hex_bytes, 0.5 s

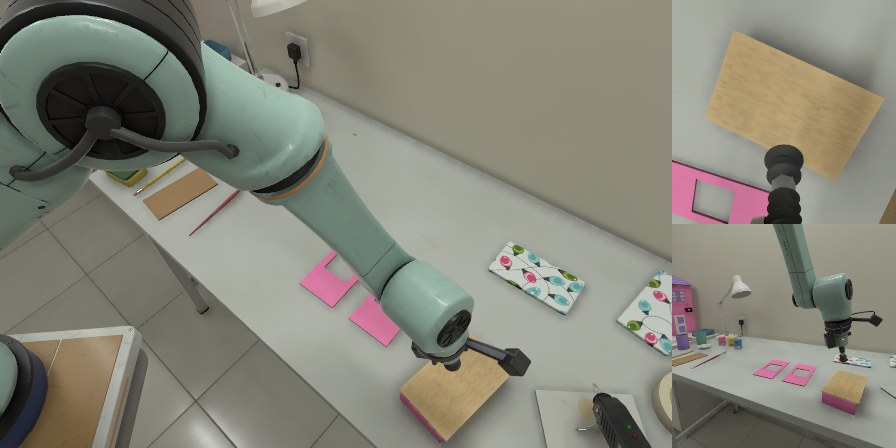R 123 630 238, 27 96 4, -24 10 -97, 40. Camera 1500, -6 78 63, 100 8 0

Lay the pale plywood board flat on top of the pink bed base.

7A483E5FC8C99C5802000
